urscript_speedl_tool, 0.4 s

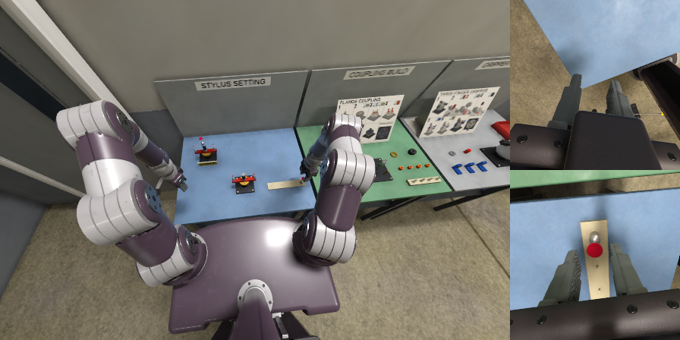R 279 843 450, 0 100 0, 22 0 -97, 38. L -340 713 328, 0 100 1, 88 1 -47, 34. Base. Camera 1794, 0 86 50, 100 0 0

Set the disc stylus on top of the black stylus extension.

speedl(in_tool([0.000, 0.000, 0.047, 0.00, 0.00, -0.31]), a=5) # right
rq_move(151) # right
speedl(in_tool([0.000, 0.000, 0.000, 0.00, 0.00, 0.00]), a=5) # left
rq_move(163) # left
set_base([0.000, 0.000, 0.000])
